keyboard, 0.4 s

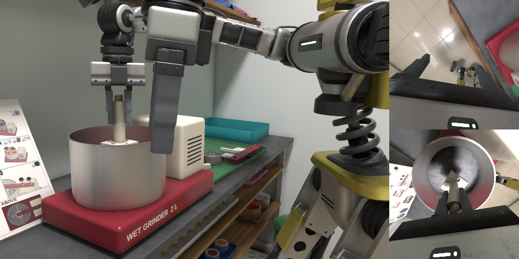R -164 112 657, 0 100 0, 96 0 29, 24. L -38 68 338, -10 100 -2, -16 0 99, 110. Base. Camera 348, 0 20 98, 100 -3 0

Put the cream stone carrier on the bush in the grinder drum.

R> f17 x10
